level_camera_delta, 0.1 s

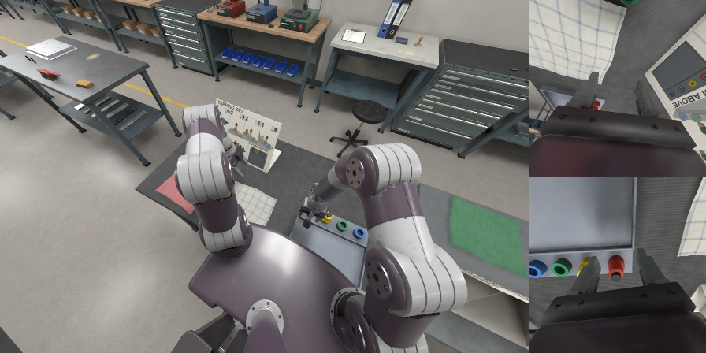R 189 735 262, 0 100 0, -94 0 33, 64. L -109 711 491, 37 92 -12, 29 1 96, 64. Base. Camera 852, 0 85 53, 100 0 0

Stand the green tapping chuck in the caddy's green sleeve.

R500500500500500500500 L500500500500500500500 B500516496
